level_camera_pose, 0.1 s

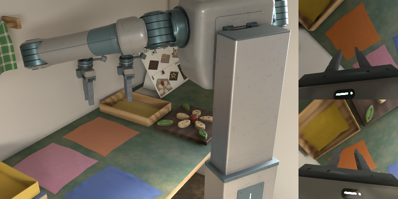R -118 733 1591, 1 100 0, 24 0 -97, 48. L -297 712 1516, 0 100 1, 43 1 -90, 51. Base. Camera 890, -1 43 90, 100 2 0
R470683648501600500524500403048 L426678629500600501543501410051 B500500500

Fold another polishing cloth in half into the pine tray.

R465682647500600500543500410048 L425678620500600500559500419051
